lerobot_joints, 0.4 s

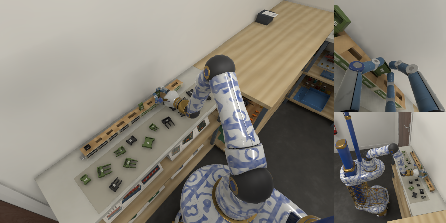R joints 34 55 6 113 -29 -69 64, 656 -209 83, 99 -5 -15, 2 -89 46, 23, tips 0 -24 146, 4 2 144, -24 15 148. Torso joints 507. Base. Camera 101 283 793, 45 -45 -77, -73 -69 -2
{"j1.pos": 34.2, "j2.pos": 55.2, "j3.pos": 5.5, "j4.pos": 113.1, "j5.pos": -28.9, "j6.pos": -69.0, "j7.pos": 63.8, "grip.pos": 16, "thumb_x.pos": 0.0, "thumb_y.pos": -24.3, "thumb_z.pos": 146.2, "index_x.pos": 4.2, "index_y.pos": 2.1, "index_z.pos": 144.2, "middle_x.pos": -24.4, "middle_y.pos": 15.3, "middle_z.pos": 148.0, "t1.pos": 507.5, "forward.pos": 0.0, "left.pos": 0.0, "turn_left.pos": 0.0}

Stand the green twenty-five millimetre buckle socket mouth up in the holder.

{"j1.pos": 33.5, "j2.pos": 56.1, "j3.pos": 5.1, "j4.pos": 113.0, "j5.pos": -27.5, "j6.pos": -70.0, "j7.pos": 61.6, "grip.pos": 6, "thumb_x.pos": 0.0, "thumb_y.pos": -18.8, "thumb_z.pos": 145.0, "index_x.pos": 4.0, "index_y.pos": 2.0, "index_z.pos": 144.1, "middle_x.pos": -18.9, "middle_y.pos": 9.3, "middle_z.pos": 145.8, "t1.pos": 507.5, "forward.pos": 0.0, "left.pos": 0.0, "turn_left.pos": 0.0}
